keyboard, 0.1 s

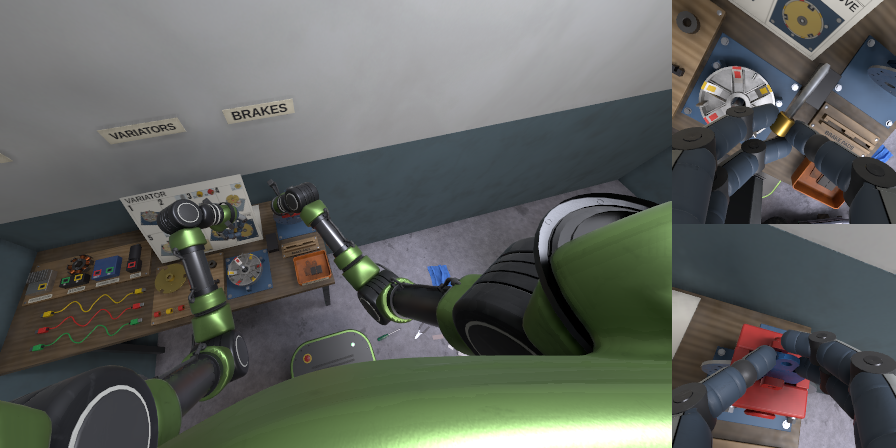R -186 719 534, -15 66 74, 82 -34 46, 7, tips 0 -14 144, 12 7 145, -12 15 147. L -334 710 380, -4 99 13, 72 -7 69, 0, tips 0 9 145, 12 -12 148, -12 -1 144. Base. Camera 951, 0 87 50, 100 0 0

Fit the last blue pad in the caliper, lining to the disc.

R> d1 f4 s1 x7
